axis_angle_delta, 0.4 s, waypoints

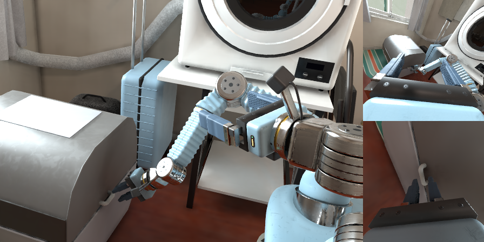R 683 -137 274, 76 -4 -64, 64 -3 77, 26. L 351 204 809, 70 -70 -16, -67 -72 19, 94. Camera 326 754 1054, 17 -87 -45, -97 -24 10

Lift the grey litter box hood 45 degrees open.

right position: 3.3 -0.2 -3.5; rotation: -0.06 -1.00 -0.02 5.1
left position: 0.0 0.0 0.0; rotation: 0.43 -0.90 0.01 0.1
